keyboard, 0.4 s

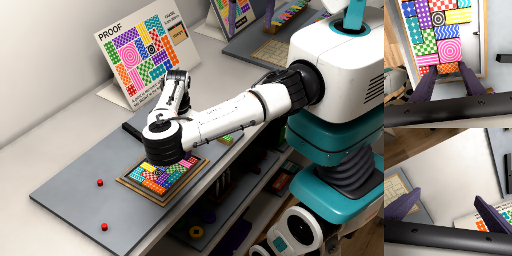R 196 729 1432, -1 100 1, -92 -1 -38, 128. L -43 943 1036, 0 100 0, -81 0 58, 54. Base. Camera 992, 0 63 77, 100 0 0

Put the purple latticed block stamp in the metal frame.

L> a1 r6 w1 k4 l6
